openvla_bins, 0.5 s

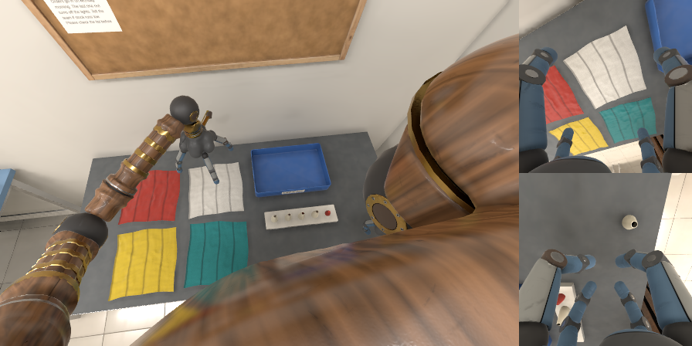R 472 260 903, 0 43 90, -63 70 -34, 54, tips 0 -36 179, 36 0 179, 0 37 179, -37 0 179. L -217 -58 910, 0 44 90, 89 -42 20, 195, tips 0 110 179, 110 0 179, 0 -110 179, -110 0 179. Base. Head -28 64. Camera 1860, 0 -44 -90

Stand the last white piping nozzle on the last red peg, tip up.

184 161 124 128 127 129 70 128 128 128 128 128 128 128 128 128 128 128 128 128 128 128 128 128 128 255 128 128 128 128 128 128 128 128 128 128 128 128 128 128 128 128 128
